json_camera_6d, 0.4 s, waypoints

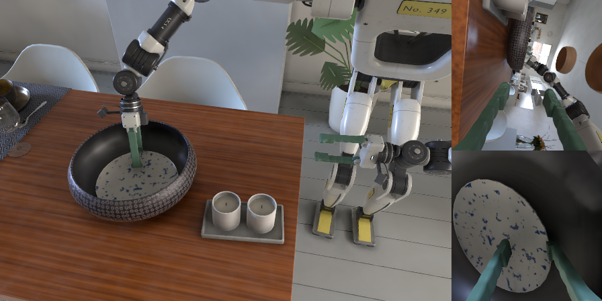R -282 27 1124, 4 94 35, -9 -34 94, 56. L 285 -8 1029, -99 -8 8, 0 -70 -72, 60. Camera 827, -1 -73 -68
{"right": {"position": [-0.282, 0.027, 1.124], "rotation": [-0.995, 0.068, -0.072, -0.091, -0.341, 0.936], "gripper": 0.056}, "left": {"position": [0.285, -0.008, 1.029], "rotation": [-0.116, 0.711, -0.694, -0.005, -0.699, -0.715], "gripper": 0.060}}

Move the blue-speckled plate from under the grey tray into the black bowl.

{"right": {"position": [-0.283, 0.022, 1.131], "rotation": [-0.995, 0.070, -0.070, -0.094, -0.429, 0.899], "gripper": 0.056}, "left": {"position": [0.285, -0.008, 1.029], "rotation": [-0.116, 0.711, -0.694, -0.005, -0.699, -0.715], "gripper": 0.060}}
